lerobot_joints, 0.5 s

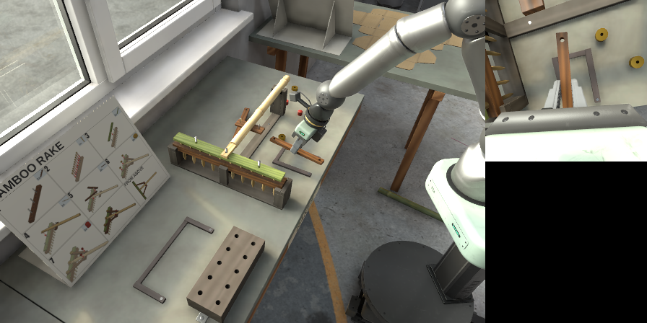R joints 6 29 -19 119 30 18 -7, 509 -193 74, 29 -12 -95, -66 -75 -10, 18. Torso joints 475. Camera 743 625 878, -6 -69 -72, -100 8 0
{"j1.pos": 6.5, "j2.pos": 28.6, "j3.pos": -18.9, "j4.pos": 119.1, "j5.pos": 29.8, "j6.pos": 17.6, "j7.pos": -6.8, "grip.pos": 16, "t1.pos": 475.1}

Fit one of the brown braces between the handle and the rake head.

{"j1.pos": 10.3, "j2.pos": 20.7, "j3.pos": -15.9, "j4.pos": 115.8, "j5.pos": 22.4, "j6.pos": 28.7, "j7.pos": -21.2, "grip.pos": 0, "t1.pos": 475.0}
